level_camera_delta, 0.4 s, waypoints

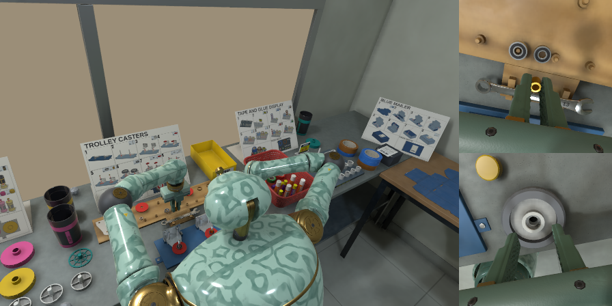R 169 845 796, 0 100 1, 84 0 54, 41. L -138 877 802, 0 100 -1, 83 1 55, 12. Base. Camera 926, 6 58 81, 99 -10 0

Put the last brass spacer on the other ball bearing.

L509439466500500500488 B500500500
